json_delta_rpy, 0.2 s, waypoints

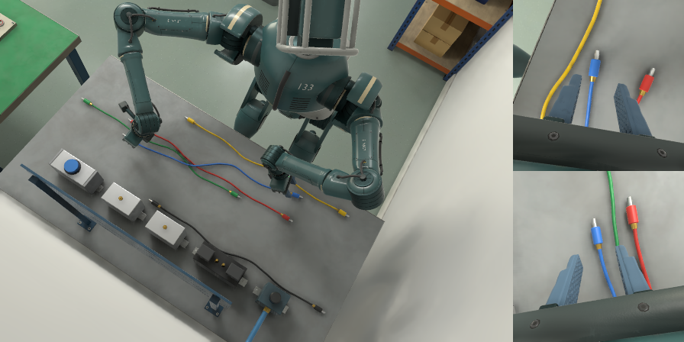R 436 -371 73, 1 -43 -90, -100 -2 0, 41. L 300 174 70, -8 42 -90, 98 20 1, 41. Base. Camera 789 196 1392, -34 -11 -94, -53 84 9

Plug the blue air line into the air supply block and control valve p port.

{"right": {"position": {"x": 0.4, "y": -2.8, "z": -2.0}, "rotation": {"roll": 0.0, "pitch": 0.0, "yaw": -0.5}, "grip": 0.34}, "left": {"position": {"x": -0.6, "y": -0.8, "z": -1.0}, "grip": 0.34}, "base": {"forward": -0.1, "left": -0.1, "turn_left": 0.0}}
